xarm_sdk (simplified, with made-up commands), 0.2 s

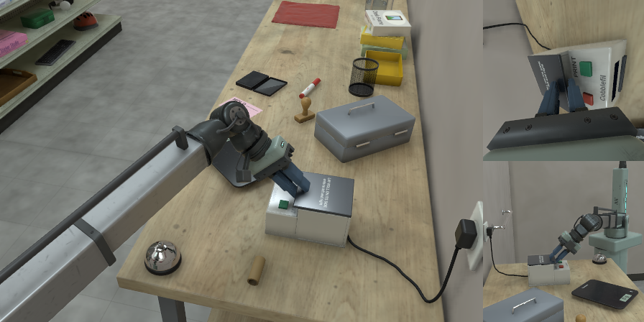R 446 -914 103, -39 -60 -70, 38 58 -72, 21. Camera -209 -558 760, 74 -25 -62, -32 -95 0
arm.set_servo_cartesian([446.2, -914.3, 102.8, -134.1, 0.1, 146.8])
arm.set_gripper_position(190)

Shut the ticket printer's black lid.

arm.set_servo_cartesian([452.9, -904.0, 113.0, -135.3, 0.1, 146.8])
arm.set_gripper_position(189)
